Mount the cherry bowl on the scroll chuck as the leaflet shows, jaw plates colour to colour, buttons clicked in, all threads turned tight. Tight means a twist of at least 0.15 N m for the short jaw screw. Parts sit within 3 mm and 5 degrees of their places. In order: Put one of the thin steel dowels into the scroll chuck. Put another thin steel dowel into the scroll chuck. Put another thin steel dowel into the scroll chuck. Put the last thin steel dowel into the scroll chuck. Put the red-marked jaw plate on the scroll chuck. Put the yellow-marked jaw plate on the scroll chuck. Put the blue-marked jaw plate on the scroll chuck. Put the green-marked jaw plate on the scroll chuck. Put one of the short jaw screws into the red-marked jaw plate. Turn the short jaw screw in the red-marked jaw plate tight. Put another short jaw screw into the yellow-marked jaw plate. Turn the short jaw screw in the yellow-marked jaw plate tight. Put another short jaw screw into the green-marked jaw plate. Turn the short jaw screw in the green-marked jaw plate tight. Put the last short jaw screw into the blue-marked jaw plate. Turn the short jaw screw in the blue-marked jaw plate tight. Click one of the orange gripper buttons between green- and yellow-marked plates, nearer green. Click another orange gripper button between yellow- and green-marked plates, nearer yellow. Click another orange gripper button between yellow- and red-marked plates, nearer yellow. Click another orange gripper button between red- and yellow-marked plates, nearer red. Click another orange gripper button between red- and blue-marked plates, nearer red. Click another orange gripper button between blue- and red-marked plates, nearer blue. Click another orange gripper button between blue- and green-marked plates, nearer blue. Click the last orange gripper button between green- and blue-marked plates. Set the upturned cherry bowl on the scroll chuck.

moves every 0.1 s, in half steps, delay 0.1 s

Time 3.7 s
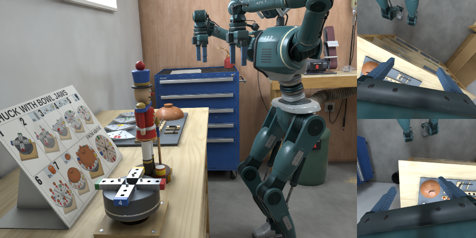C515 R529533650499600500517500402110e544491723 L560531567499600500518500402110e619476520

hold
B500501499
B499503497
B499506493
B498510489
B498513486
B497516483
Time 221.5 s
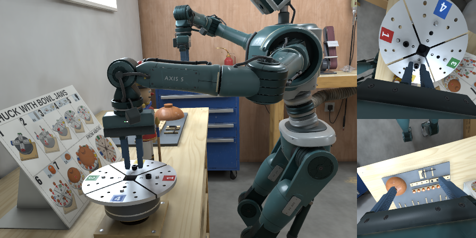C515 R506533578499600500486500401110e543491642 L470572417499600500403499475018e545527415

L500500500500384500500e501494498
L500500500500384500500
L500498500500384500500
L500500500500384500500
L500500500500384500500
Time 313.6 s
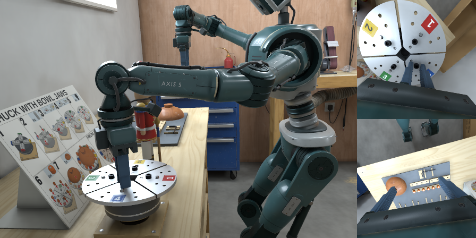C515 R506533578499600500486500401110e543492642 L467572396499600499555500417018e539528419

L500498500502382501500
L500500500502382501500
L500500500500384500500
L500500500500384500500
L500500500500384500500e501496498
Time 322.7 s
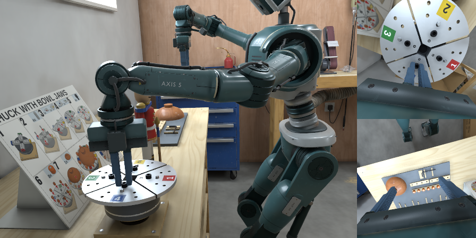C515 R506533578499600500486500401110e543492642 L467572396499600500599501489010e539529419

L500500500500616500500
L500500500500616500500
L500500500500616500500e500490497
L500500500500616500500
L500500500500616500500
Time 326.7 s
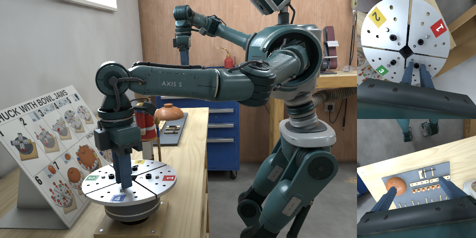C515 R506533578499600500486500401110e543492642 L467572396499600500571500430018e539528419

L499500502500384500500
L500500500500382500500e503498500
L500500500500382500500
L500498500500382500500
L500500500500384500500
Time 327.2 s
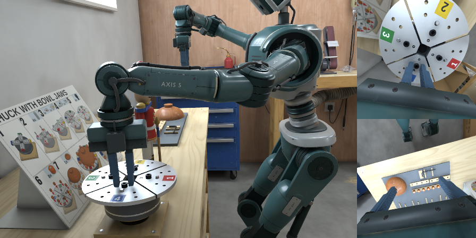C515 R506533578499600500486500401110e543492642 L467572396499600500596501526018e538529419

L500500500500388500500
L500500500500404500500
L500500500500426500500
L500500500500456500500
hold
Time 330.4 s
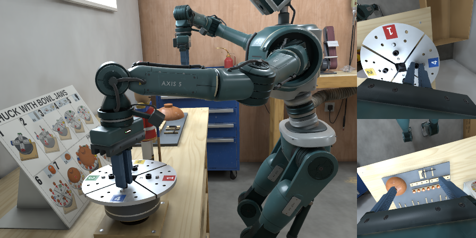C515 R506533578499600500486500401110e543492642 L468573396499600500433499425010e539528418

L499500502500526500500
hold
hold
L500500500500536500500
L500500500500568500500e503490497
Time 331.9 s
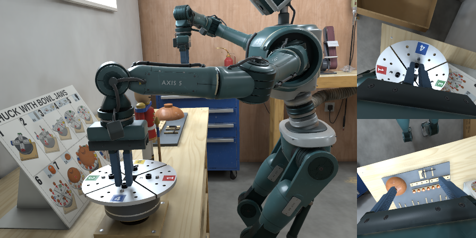C515 R506533578499600500486500401110e543492642 L467573396499600500401499512012e539527418

hold
L500500500500500500510
L500500500500500500508
hold
hold
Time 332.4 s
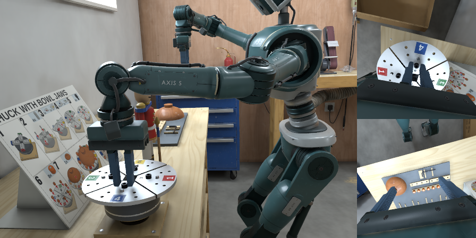C515 R506533578499600500486500401110e543492642 L467573396499600500401499512020e539527418

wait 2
L500484500
L506470502500500500513
L524472509500502500500
L546482517
L572492528500504500500
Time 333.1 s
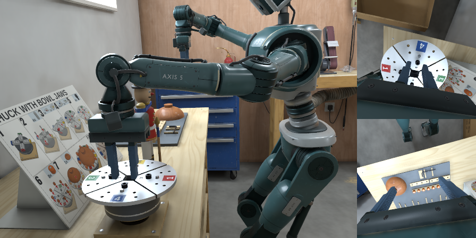C515 R506533578500600500486500401110e543492642 L470568397499600500401499513033e545525415

L593496538500504500500
L605496542500504500500
L608496545501504498500
L608498545501504498500
L610500546503504500500
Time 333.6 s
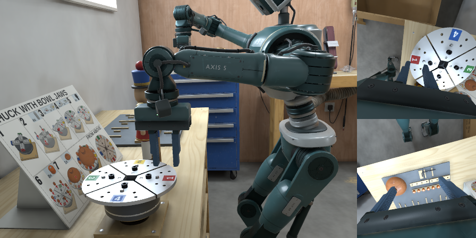C515 R506533578500600500486500401110e543492642 L495567407499600499401499516033e573518405

L608500545503504500500e605460498
L608500545501504498500e601468505
L605498545501504498500e598470513
L599500543503504500500e596474519
L581500533503504500500
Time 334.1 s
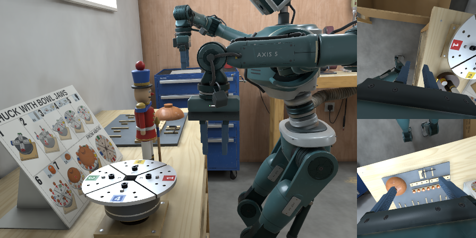C515 R506533578500600500486500401110e543492642 L522566419498600499402499520033e599509407

L559500525
L537500515
L521500509
hold
hold
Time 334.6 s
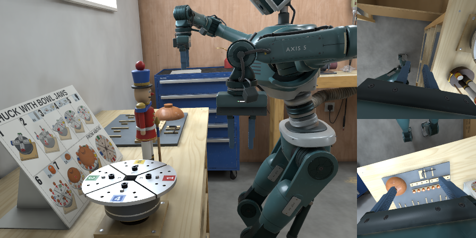C515 R506533578500600500486500401110e543492642 L534567424498600500402498521033e609507410

hold
hold
L501500498 B500499499
B498496493
B495491482
B491484468
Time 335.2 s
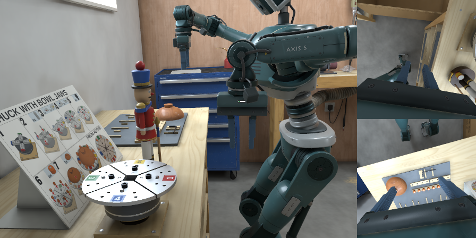C515 R507533580500600501485501401110e546492645 L533567425499600501403499523033e607507412

B488478455
B484472444
B482469436
B480466431
B480465429
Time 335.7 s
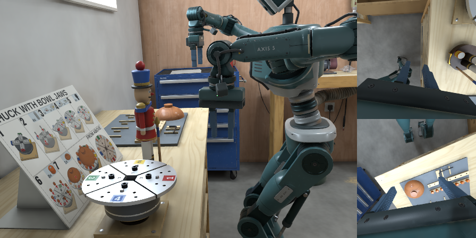C515 R526533608500600501467500406110e579492666 L523567452499600501409499540033e592507426

B480465430
B481468433
B482471439
B485475448
B488479458
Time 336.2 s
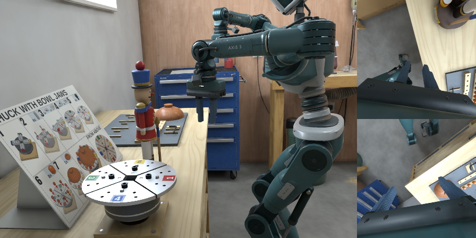C515 R558533639500600500446500416110e622492683 L518566488499600501421499561033e579507445

B492485471
B496493485
hold
hold
hold
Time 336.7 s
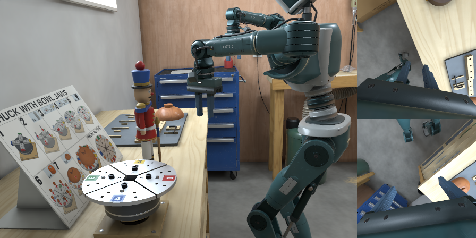C515 R569533647500600501440500420110e633492685 L518567499499600501425499567033e577507450

hold
hold
hold
L484504510500496500500
L465510521500490500500
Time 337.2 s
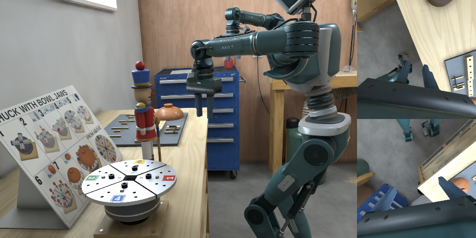C515 R569533647500600501440500420110e632492685 L518567499499600501425498566033e575508451

L440516536500482500500
L420522548500478500500
L408526556500474500500
L403526558500472500500
L403526558499472502500
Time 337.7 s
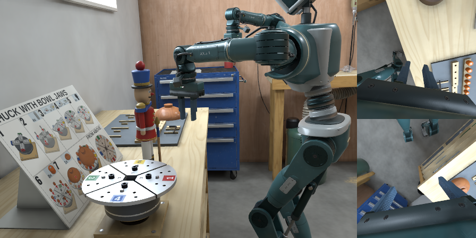C515 R569533647500600501440500420110e632492685 L500572510499600501414499551033e551514459

L403524558499472502500
L403526558499472502500
L402526557499472502500
L402526557500474503500
L403524558500474503500e433530588
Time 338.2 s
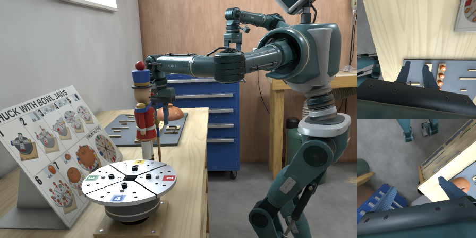C515 R569533647500600501440500420110e632492685 L474578525499600500404499529033e529527477

L414522551500476503500
L427518541500480503500
L454526524499486502500
L474530513
L489526504
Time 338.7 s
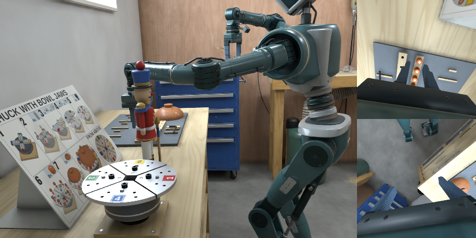C515 R569533647500600501440500420110e632492685 L457585535499600500401499511033e519532494

L496516499502500501500
L498508499
hold
L500500500
hold
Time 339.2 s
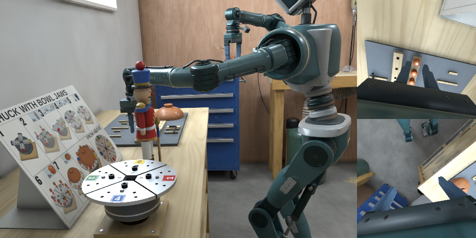C515 R569533647500600501440500420110e632492685 L456588536499600501401499511033e519533494

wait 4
L500500497
hold
hold
hold
L499510502
L499520502
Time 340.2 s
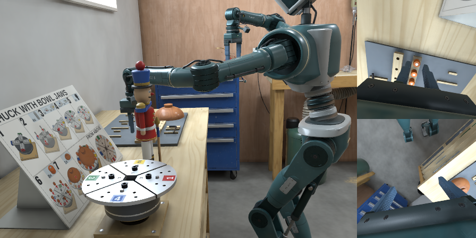C515 R569533647500600501440500420110e632492685 L456588535499600501401498511033e519533494

L499526502
L499522502
L500516500
L500510500
L498506499
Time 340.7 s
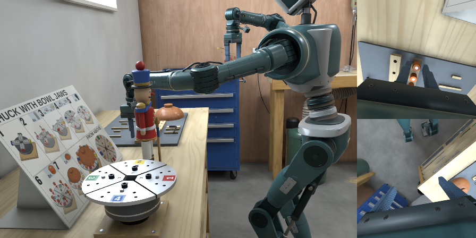C515 R569533647500600501440500420110e632492685 L456593535499600501401499511033e519534495

hold
L500500500
L502498501500500500467
hold
hold
hold
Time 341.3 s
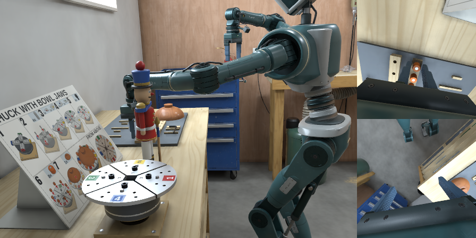C515 R569533647500600501440500420110e632492685 L456593536499600501401499511021e519534495

hold
hold
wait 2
L500486500
L500468500
L503454500
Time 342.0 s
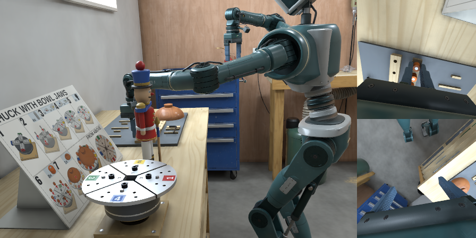C515 R569533647500600501440500420110e632492685 L456590536499600501401499511019e519534494

L508452499500504500500
L524456502500512500500
L544462503498520499500
L569460504498530499500
L587456504498536499500
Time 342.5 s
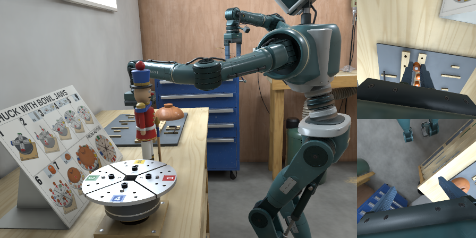C515 R569533647500600501440500420110e632492685 L464579536498600500403498525019e522530487

L596454503500540500500
L598452503500542497500
L597452504500544497500
L591456505500540497500
L574464504500534497500
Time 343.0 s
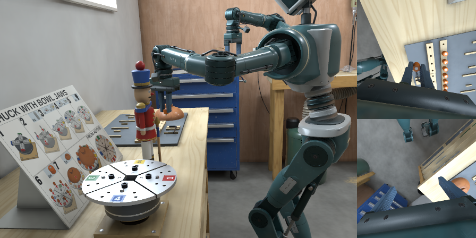C515 R569533647500600501440500420110e632492685 L489567537498600500418499558019e530525475

L556472502500526497500
L534482502501516498500
L522490502500508500500
hold
hold
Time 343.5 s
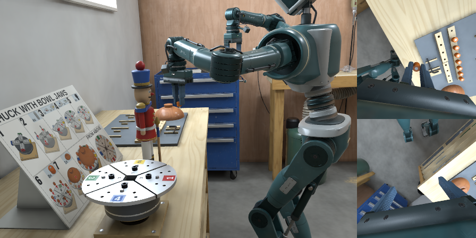C515 R569533647500600501440500420110e632492685 L498563538498600500427499568019e533523473

L500500500501500498500
L500500500
hold
B500501501
B497504508
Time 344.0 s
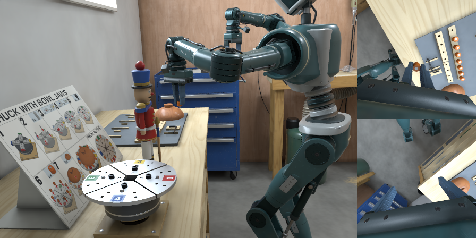C515 R569533646500600501440500420110e632492685 L498563537499600500427499568019e533523472

B493509520
B487515536
B482520550
B477525561
B474529569
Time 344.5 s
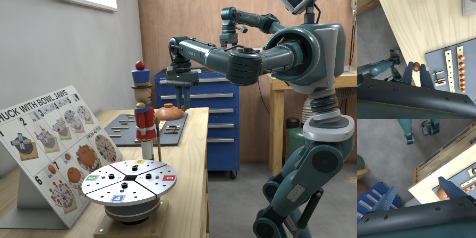C515 R558533622500600500454500411110e617492672 L505563503499600500417499555019e548523449

B471531574
B470531577
B471530575
B474528571
B477526563
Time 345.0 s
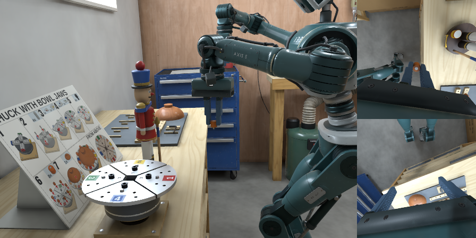C515 R549533583500600501476501403110e592492643 L527563454499600500406499533019e585523409

B481522552
B486516539
B491509525
B497504510
B506505501
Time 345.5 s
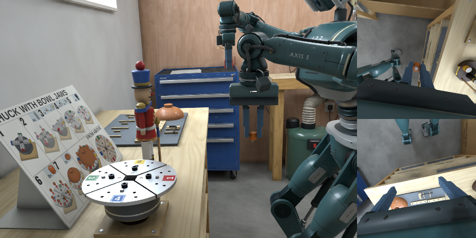C515 R549533562499600501489501401110e584492627 L543563432499600500402499521019e606523394

B517511498
B529519500
B538526500
B545531500
B549533499
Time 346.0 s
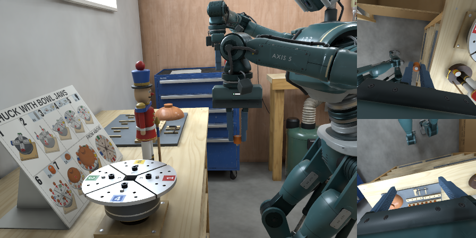C515 R533533554499600500488500401110e568492619 L526563424499600500402499522019e590523386

B551534500
B550533500
B547531500
B540527499
B531521499
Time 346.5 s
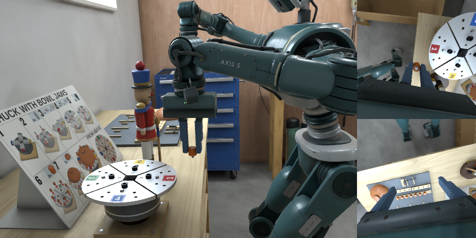C515 R506533540500600501488500401110e541492605 L499563410499600500402499522019e563523372

B520514500
B509506500
hold
hold
hold
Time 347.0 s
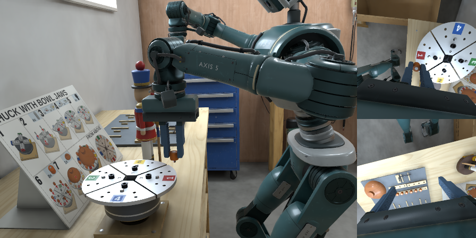C515 R501533538499600500488500401110e536492602 L494563408499600500402499522019e557523369

hold
hold
hold
L483500505
L461500510500498500500
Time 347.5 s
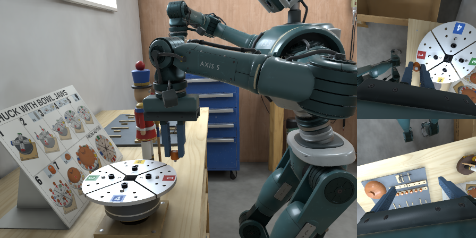C515 R501533538499600500488500401110e536492602 L493563408499600500402499522019e556523369

L432502517500496500500
L411502520500494500500
L397502525500492500500
L392502525499492502500
L392502525499494502500
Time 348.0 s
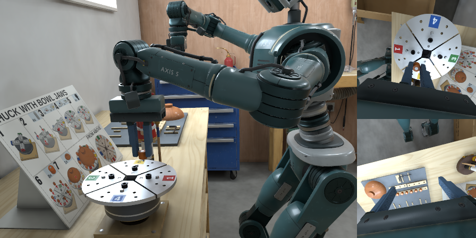C515 R500533538499600501488500401110e536492602 L468563414500600500401500516019e535529380

L394502525499494502500
L408502521499494502500
L428506516e450488552
L454516509500498503500
L476524504500498503500
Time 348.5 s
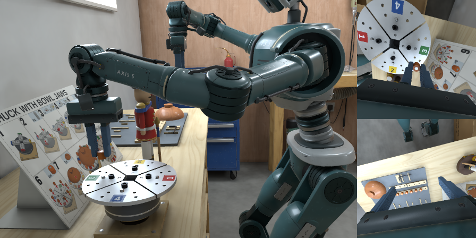C515 R500533538499600500488500401110e536492602 L450565418500600500401500512019e519528395

L492524501
L497516500
hold
hold
hold
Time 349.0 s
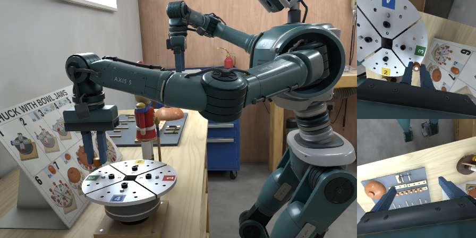C515 R500533538499600500488500401110e536492602 L448568418499600500401499512019e519529395

L500500500
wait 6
L500500503
hold
hold
hold
L501502498
L503506497
L504506495
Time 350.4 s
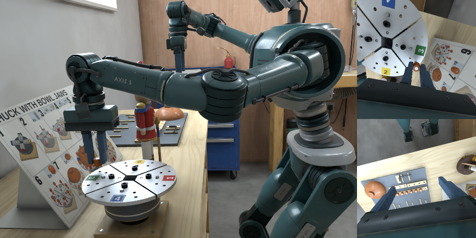C515 R500533538499600500488500401110e536492602 L449569418499600500401499512019e519529395

L504506498
L503506500
L500506500
L498506499
L500508500
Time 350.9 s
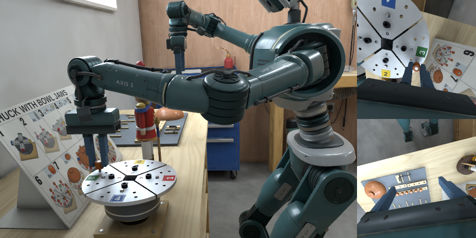C515 R500533538499600500488500401110e536492602 L449570418499600500401499512019e520530394

L500510500
L500510500
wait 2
L500510497
L500512497
L500516497
L500520497
L500524497
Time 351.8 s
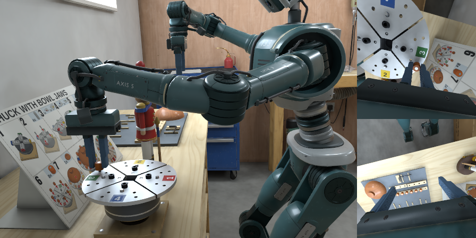C515 R501533538499600500488500401110e536492602 L449571418499600500401499512019e520531394

L498526496
L498526496
hold
hold
L498526496
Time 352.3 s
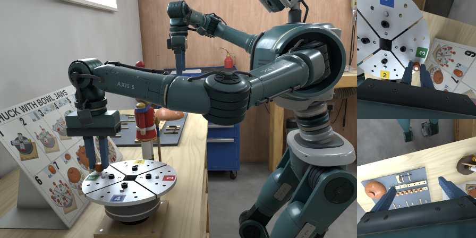C515 R501533538499600500488500401110e536492602 L449572418499600500401499512019e520531394

L499524494
L499526494
L499528494
hold
hold
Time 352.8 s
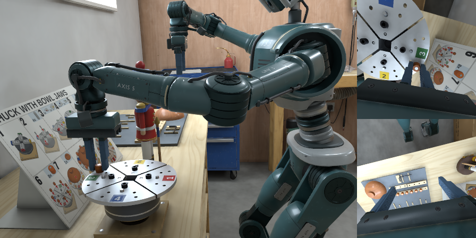C515 R501533538499600500488500401110e536492602 L449572417498600500401498512019e520531394

L500518497
L500508497
L500502497
L500498497
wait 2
L500496497498500499511
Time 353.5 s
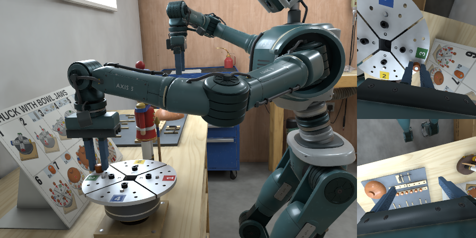C515 R500533538500600500488500401110e536492602 L449572417499600500401499512019e520531394

hold
hold
L500502500
hold
hold
L500484500
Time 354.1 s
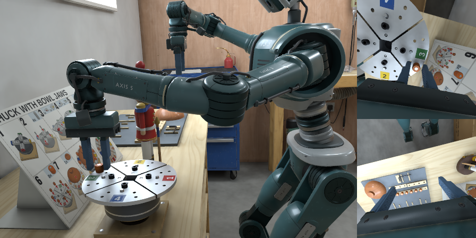C515 R500533538499600500488500401110e536492602 L449572417500600500401500512030e520531394

L504470501500500500503
L520468498
L539478490
L566488482500502500500
L589494480
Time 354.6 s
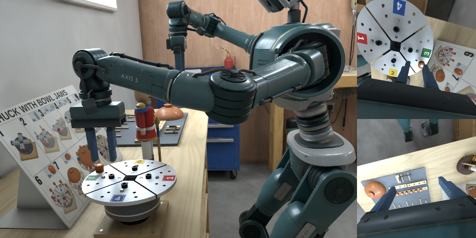C515 R500533538500600500488500401110e536492602 L457566415499600500401499513033e525529389

L606498478500504500500
L610498476
L607498476501504498500
L603498478
L586498483501502498500
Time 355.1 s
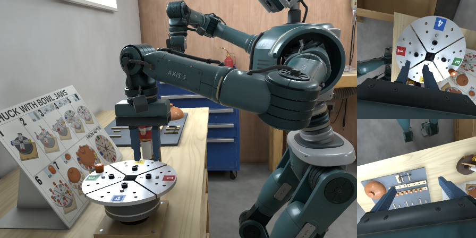C515 R500533538500600500488500401110e536492602 L484565410499600499401499515033e548527373

L564498488
L540500492501502498500
L522500495
L510500498
hold
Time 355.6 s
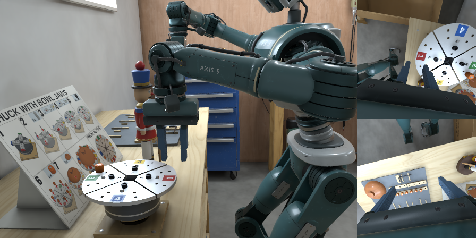C515 R500533538500600500488500401110e536492602 L494565408499600500401499516033e557524369

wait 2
B497498500
B489493500
B477485499
B465478499
B455472498
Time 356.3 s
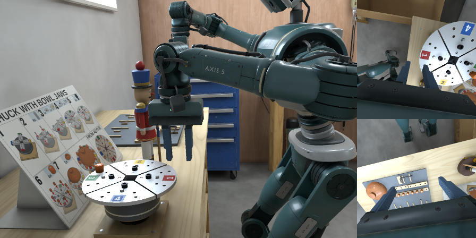C515 R507533541500600501488501401110e545492607 L500565411500600500401500517033e566524373

B449468498
B446466498
B447467499
B450469499
B457473499
